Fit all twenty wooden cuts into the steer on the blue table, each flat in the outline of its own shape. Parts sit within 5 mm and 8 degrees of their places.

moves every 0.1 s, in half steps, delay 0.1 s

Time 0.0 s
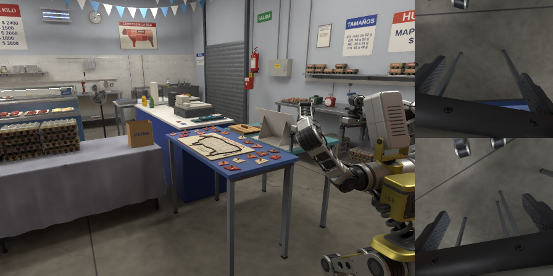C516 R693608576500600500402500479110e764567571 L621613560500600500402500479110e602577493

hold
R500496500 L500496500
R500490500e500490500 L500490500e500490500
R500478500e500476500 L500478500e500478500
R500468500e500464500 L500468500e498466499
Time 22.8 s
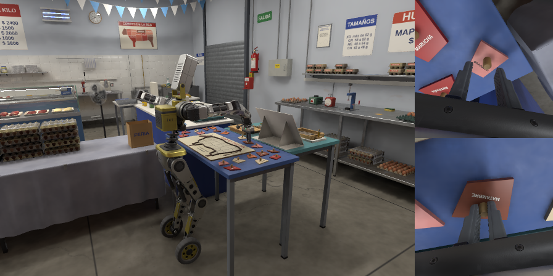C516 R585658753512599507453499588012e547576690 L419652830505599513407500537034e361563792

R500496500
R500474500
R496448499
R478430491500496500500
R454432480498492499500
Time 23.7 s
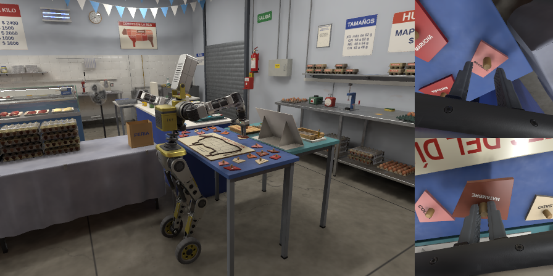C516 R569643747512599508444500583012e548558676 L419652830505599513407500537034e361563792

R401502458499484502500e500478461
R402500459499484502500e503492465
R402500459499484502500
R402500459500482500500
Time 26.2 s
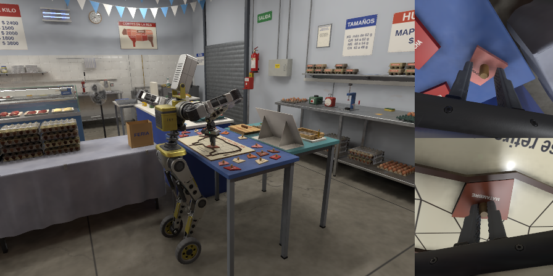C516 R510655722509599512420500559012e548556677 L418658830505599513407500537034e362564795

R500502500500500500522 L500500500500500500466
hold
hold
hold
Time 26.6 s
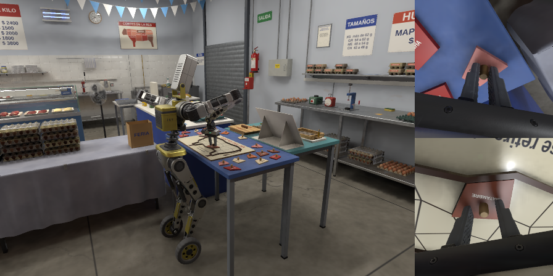C516 R510655722509599512420500559034e548557677 L418658830505599513407500537013e362564795

R500496500 L500496500
R500474500 L500472500e493496484
R503452499 L503446499e488492471
R519454484500504500500 L523432492500494500500
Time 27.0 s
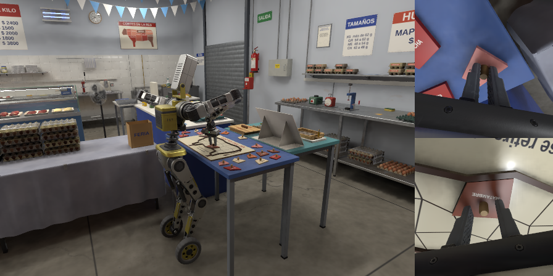C516 R511653722509599512420500559034e548555677 L418656831505599513407500537012e362563793

R539472468499512502500 L548432483500486500500
R561488451497518503500e516514396 L576456472500480500500
R577496438496520505500e515548366 L593486466500474500500
R583502432496522505500e506566351 L599500462500472500500
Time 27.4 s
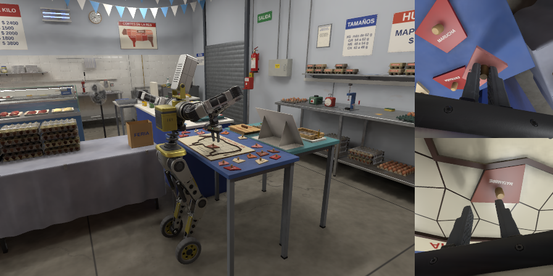C516 R520646714509599510425500567034e549555653 L430643826503599514404500526012e365565800

R584502430494524504500e490566364 L597500462498472499500
R582500430494524504500e476558383 L592500459499472497500
R584500430496524505500e466548396 L586502457501472498500
R585502428497524503500e462532413 L581500453500472500500
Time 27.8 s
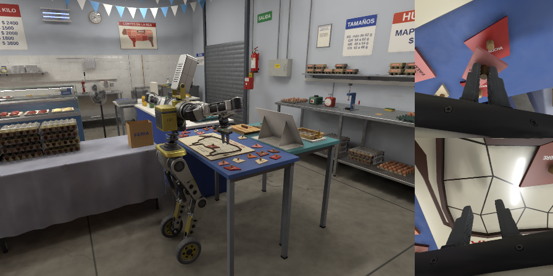C516 R538646699506600506438499578034e544567627 L450643818501599514400500506012e382574819

R585502428495524502500e464518434 L578500451500472500500
R583500432497524503500e468520451 L570500448500472500500
R583500432496524505500e472524457 L565500444500472500500
R584502430496522505500 L559500440500472500500
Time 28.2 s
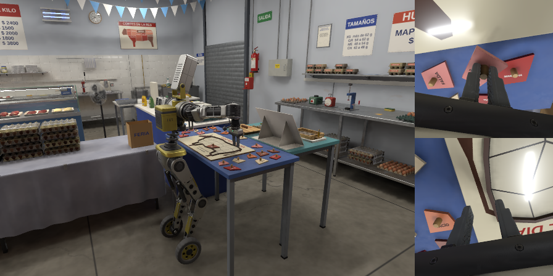C516 R553646686504600503451499587034e538571616 L464643808498599514401500488012e399582828

R581504433496522505500 L551500437500472500500
R567520445499520504500 L542500433499470497500
R549534457499514502500 L537500431499470497500
R527526476 L530502426500472500500e599524495
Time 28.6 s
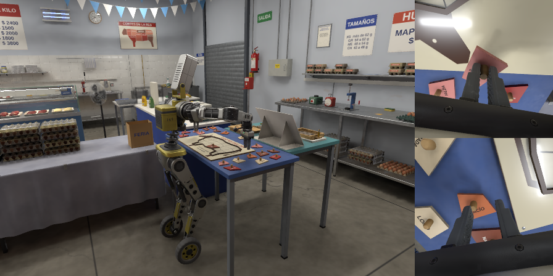C516 R570648672500600501466499594034e535574612 L475643795496599513405500467012e421590832

R509510493498502499500 L525502422499472502500e602520487
L518500419498472499500e598508481
L512500416498472499500e595494478
R500498500 L509498413500472500500e600484471
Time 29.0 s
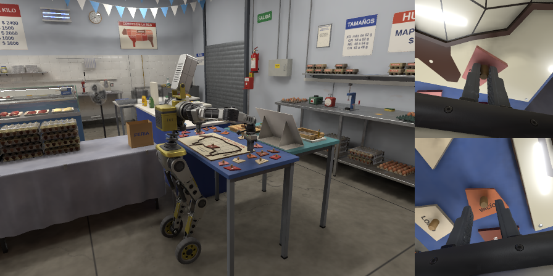C516 R573652669500600500468500595034e535575612 L481643776493599512415500447012e447593828

L505500412500472500500e601478463
L502500410498470499500e595490452
L499500411498472499500e586506446
L496500423498476499500e570510448
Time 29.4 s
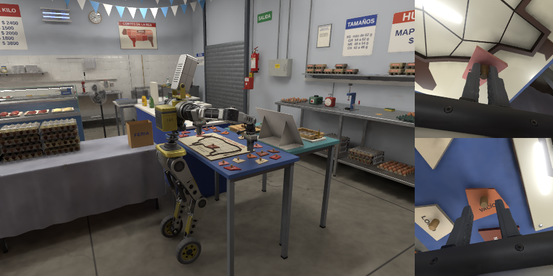C516 R573651669500600500468500595034e535575612 L482643757491599510428500430012e468591819

L497500443500476500500e552496461
L497500469499448502500e524482484
L498500488498418499500
L499500497498402499500
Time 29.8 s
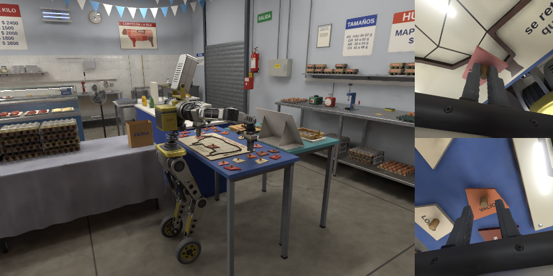C516 R573651669500600500468500595034e535575612 L481643747488599508446500416012e475590813

L499500497500398500500
L501500496500398500500
L501500496500400500500
L501500496500400500500
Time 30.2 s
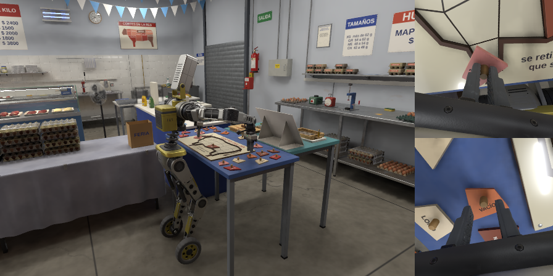C516 R573651669500600500468500595034e535575612 L481643746487599496525500403012e469593818

L501502496500402500500
L501510498499424502500
L500522500499450502500
L500538500500476500500
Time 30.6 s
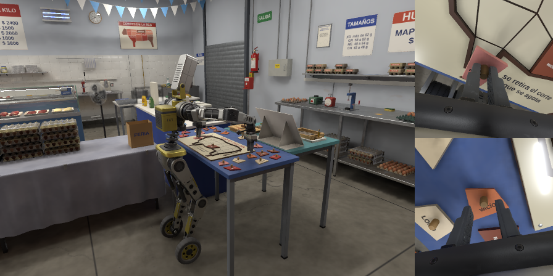C516 R573651669500600500468500595034e535575612 L481644745491599490574500433012e465595820

L500546500e492518499
L500530500
L500510500
L500500500500500500500
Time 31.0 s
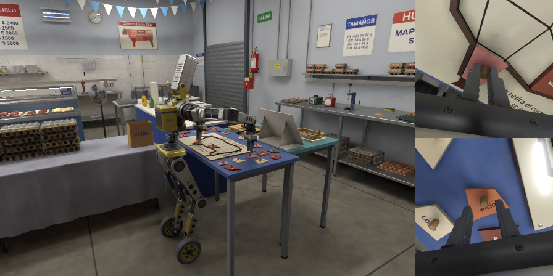C516 R573651669500600500468500595034e535575612 L481652745492599489581500441012e463599820

hold
R500502500 L500500500
R500514500 L502506501
R500528500 L500514500
R500532500 L497516497500498500500
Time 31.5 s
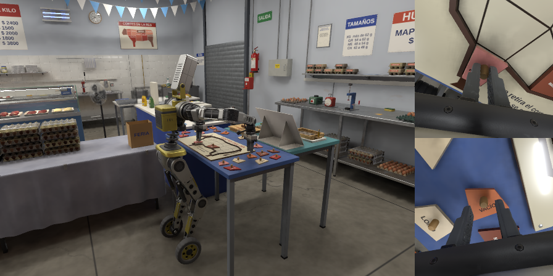C516 R573653669500600500468500595034e535576612 L481652745492599489581500441012e463599820

R500524500 L493514495
R500516500 L494508498
R499510502 L498504499
L500502500
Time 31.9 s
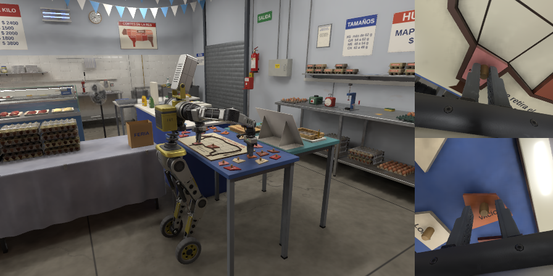C516 R573658669500600500468500595034e536577613 L480655745492599489581500442012e463601820

hold
hold
R500500500500502500466 L500502500502500501522
hold
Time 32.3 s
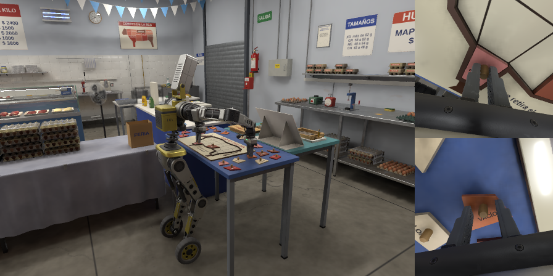C516 R573658669500600500468500595029e536577613 L480655745492599489581500442012e463601820

L500500500500500500500
hold
R500486500 L500486500
R500460500e492484493 L500462500
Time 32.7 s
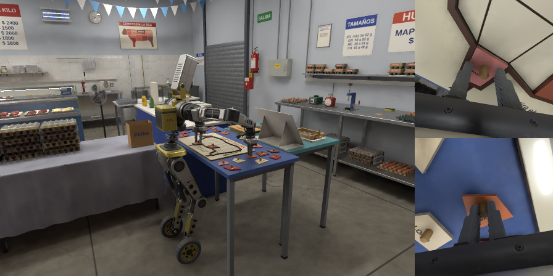C516 R573658669500600500469500595012e536577613 L480655745492599489581500442034e463601819

R491436507502504501500 L499452513
R473426519500510500500 L497462535501502498500
R450442534500520500500 L494478564
R431472548500528500500 L491492587503502499500
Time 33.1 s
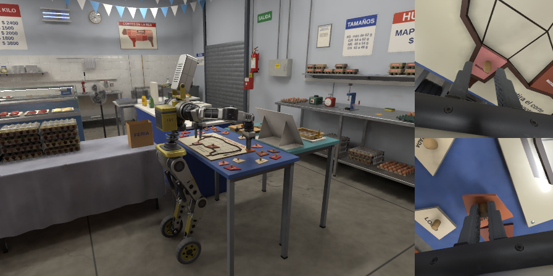C516 R568644673501600501477500597012e534573611 L480646752492599489581500441034e457595825

R420494554499534502500 L490498600503502499500
R417502557499534502500 L491500604503504499500
R416500559500534500500e526484536 L490500606505504498500
R416500559502536501500e529482542 L490502606
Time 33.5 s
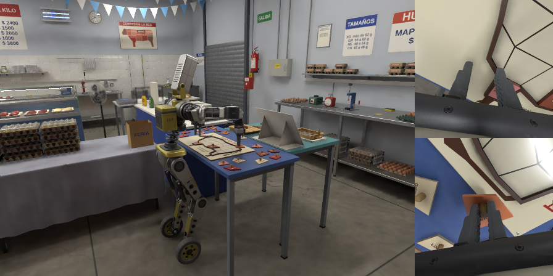C516 R553643684500600500498500600012e537572614 L478646771493599491580500440034e439591831

R417500557502536501500e531482551 L491502604503502497500
R417500557501536503500 L491500604503504497500
R417500557499536502500 L491498604505504498500
R417500557500536500500 L491500604
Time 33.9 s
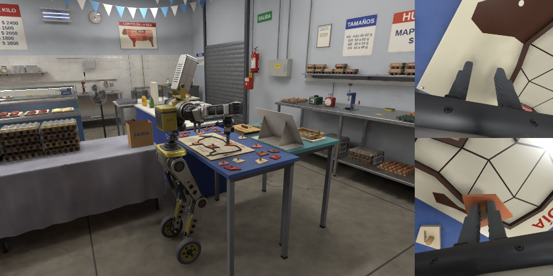C516 R535643696500600500524500597012e543568625 L476646793495600493579500438034e418586832

R425500552502532501500 L491502604503502497500
R441500541502526501500 L491502604503504497500
R461500527502538501500 L491500604505504498500
R484500513500570500500e506496522 L491500604
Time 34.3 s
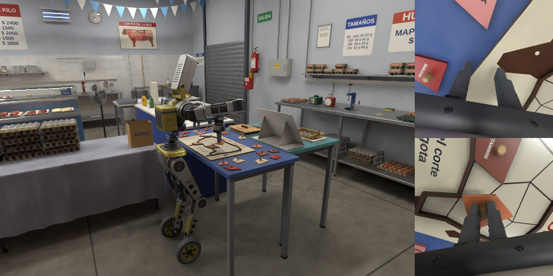C516 R520643707501600500549499587012e551567645 L474646818497600496577500436034e405583830

R497500503499594502500e501496507 L491500604503502497500
R500500500500600500500 L491500604503504497500
R500500500500600500500 L491500604505504498500
R501502498500600500500 L491500604505504498500
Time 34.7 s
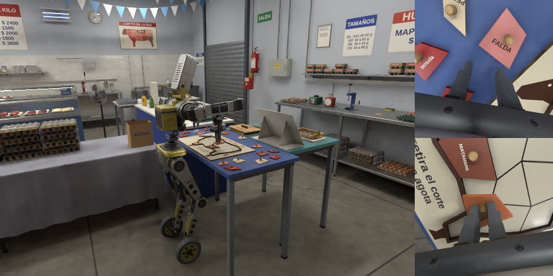C516 R519643707500600500590500543012e551567646 L472646838498600498576500435034e402582829

R503500499500602500500e500500496 L492510594
R502500501500602500500 L494530575503502497500
R500500500500602500500 L496534548
R500500500500602500500e500502500 L498518521
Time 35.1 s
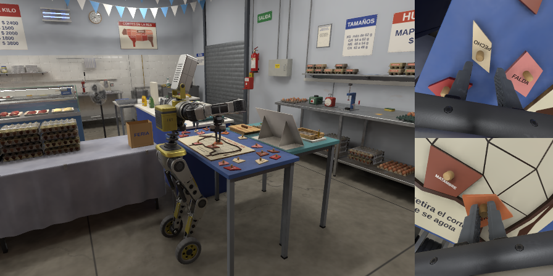C516 R519643707500600500595500470012e551568646 L471650856500600500575500434034e404583830

R500500500500600500500
R500500500500600500500
R500506500500588500500
R498516499500564500500e501506507
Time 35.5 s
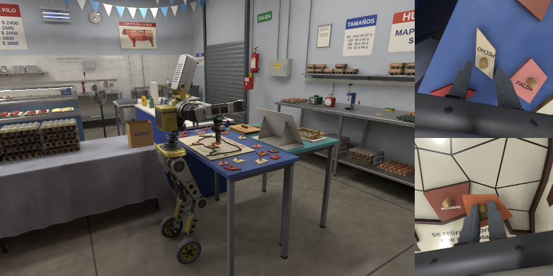C516 R519644707500600500545500410012e551569645 L471651858500600500575500434034e405584830

R500530500500536500500
R500542500500514500500
R501540498
R500520500
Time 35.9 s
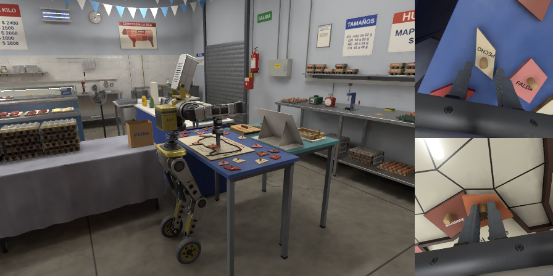C516 R519651707500600500529500404012e552572647 L471651858500600500575500434034e405583830

hold
hold
hold
R500506500 L501514503
R502514501500502500500 L501528503
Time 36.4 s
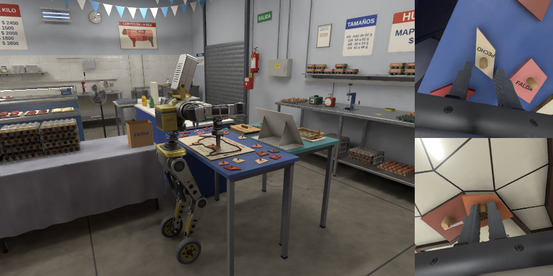C516 R519652707500600500529500404012e552573647 L471651858500600500575500434034e405583830

R499516502 L499532502499500502500
R497514503 L499526502
R496508500 L500518500
R498504499 L500510500
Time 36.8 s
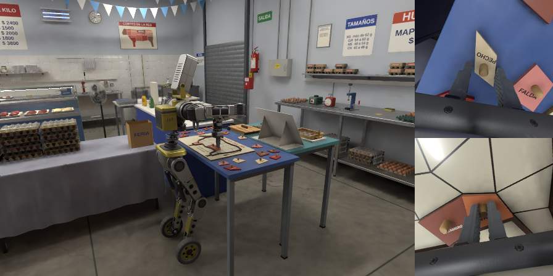C516 R519655707500600500529500404012e552575648 L471657858499600500575500434034e407585830

R500502500 L500504500
hold
hold
R500500500498500499522 L500500500500500500466
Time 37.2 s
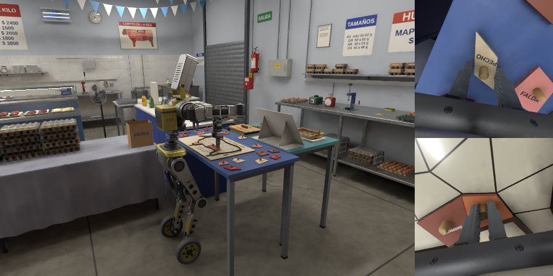C516 R519655707500600500529500404012e552576648 L471658858499600500575500434034e407585830

hold
hold
hold
R500496500 L500494500
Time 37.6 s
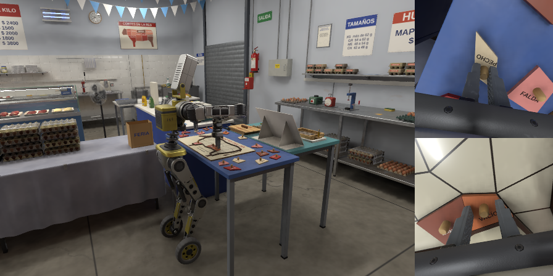C516 R519655707500600499529499404034e552576649 L471658858499600500575500434012e407585830

R500476500 L500472500
R503454497 L500448496500502500500
R522454489501500498500 L504432474500508500500
R547470480 L509430450500516500500
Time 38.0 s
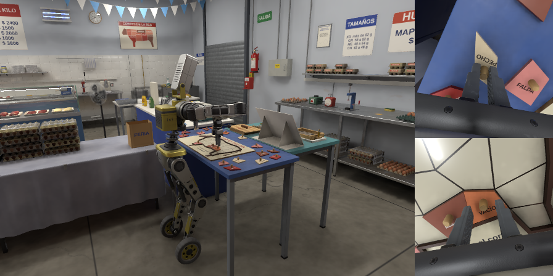C516 R520649707500600499529499404034e552573647 L471651857500600500574500433012e406584830

R576486466501500498500e479488425 L515456424500526500500
R594496458501498496500e473494418 L519486404500534500500
R600500454501498496500 L522500397500536500500
R601500452501500496500 L523500395497536501500e513498505
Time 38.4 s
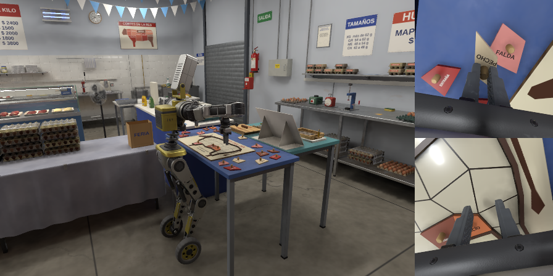C516 R536646699502600501529500404034e547570633 L474643840500600501558501419012e403582829

R603498453501500496500 L521500394497536501500e520498508
R603500453500498494500 L521500394498538499500e529502507
R603500453 L521502394498538499500e537510509
R602500455500500496500 L520500396500536500500e548510510
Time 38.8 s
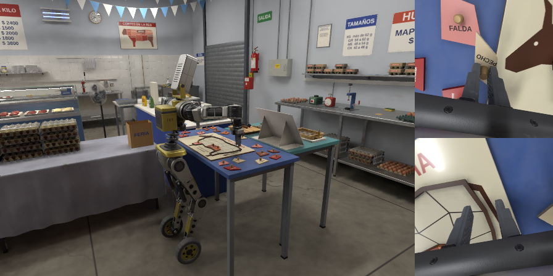C516 R561646688505600502530500405034e541572620 L479643815500600500531500405012e409583831

R602500455502500494500 L520500396500536500500e558508510
R602500455 L522500397500536500500
R602500455500498494500 L523500395497536501500
R602500455 L522502397497536501500
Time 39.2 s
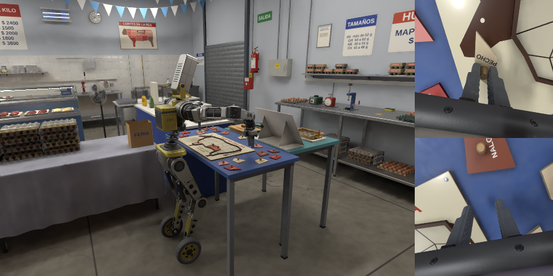C516 R580646679507600503530500405034e539573618 L483643795500600501508501400012e419584833

R602500455502500494500 L520500396500536500500
R602500455502500494500 L519500398500536500500
R601500452 L517500414498530499500e593508479
R598502455500498496500 L513500436498528499500
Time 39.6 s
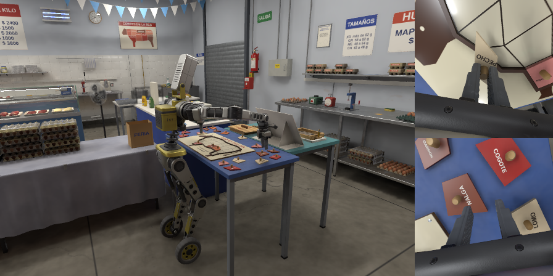C516 R604646668510599504530500405034e543575623 L487643771500600501479501402012e445589830

R583518464500498494500 L507500466498548499500
R562534473 L502500490500576500500
R534526486 L500500500500588500500
L500500500500590500500
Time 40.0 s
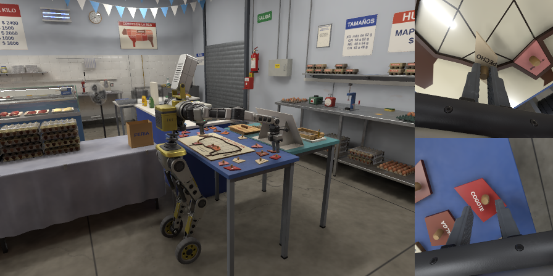C516 R618651661513599504531500405034e547579631 L488643767500600500436500423012e450588828

L500500500500590500500
R499500502 L500500500500592500500e499488504
L500500500500592500500
L500500500500592500500
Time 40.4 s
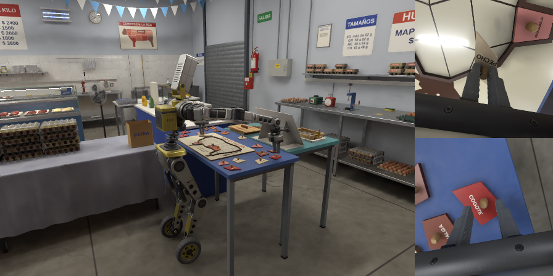C516 R618651661513599504531500405034e547579631 L488643767501600500402501480012e450587828

L500500500499590502500
L499500502499590502500
L500500500500592500500
L500502500501588498500e499490502
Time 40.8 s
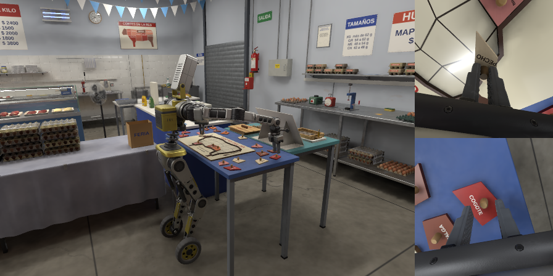C516 R618651661513599504531499405034e547579631 L488643767500600500411500545012e450586829

L500510500500570500500
L500522500500548500500
L500538500500524500500
L500544500
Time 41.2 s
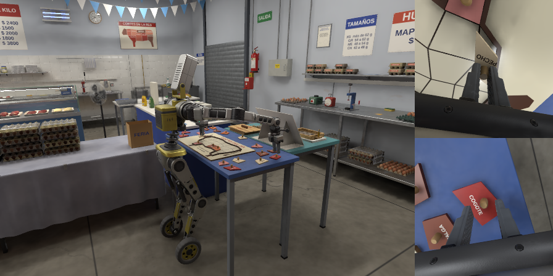C516 R618651661513599504531499405034e547579631 L488648767500600500434500575012e450587828

L500530500
L500512500
hold
hold
